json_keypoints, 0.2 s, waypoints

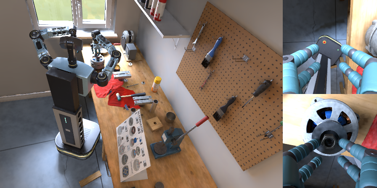R 494 5 165, 0 0 -100, -67 -74 0, 30, tips 19 -23 131, 19 23 131, -19 23 131, -19 -22 131. L 398 181 200, 2 2 -100, 51 -86 0, 36, tips 19 26 131, 19 -26 131, -19 -26 131, -19 25 131. Base. Camera -919 -617 1281, 69 3 -72, 24 -95 19
{"right": {"points": [494.5, 4.9, 284.8, 511.0, 23.6, 164.8, 477.5, -13.5, 164.8], "thumb": [18.6, -23.3, 130.6], "index": [18.6, 22.9, 130.7], "middle": [-18.6, 22.6, 131.1], "ring": [-18.6, -22.5, 131.0]}, "left": {"points": [395.8, 179.1, 320.0, 412.3, 156.8, 199.9, 383.7, 205.1, 200.1], "thumb": [18.6, 26.2, 130.8], "index": [18.6, -26.2, 131.0], "middle": [-18.6, -25.7, 130.9], "ring": [-18.6, 25.4, 131.1]}, "base": [0.0, 0.0, 0.000]}

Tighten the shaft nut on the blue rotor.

{"right": {"points": [494.6, 4.8, 284.8, 508.6, 20.8, 164.8, 479.8, -10.9, 164.8], "thumb": [18.6, -19.3, 130.6], "index": [18.6, 18.9, 130.7], "middle": [-18.6, 17.6, 131.1], "ring": [-18.6, -17.5, 131.0]}, "left": {"points": [395.7, 179.1, 319.9, 412.2, 157.1, 199.8, 383.7, 205.3, 200.1], "index": [18.6, -26.0, 131.0], "middle": [-18.6, -25.5, 131.2], "ring": [-18.6, 24.8, 130.4]}, "base": [0.0, -0.1, 0.000]}
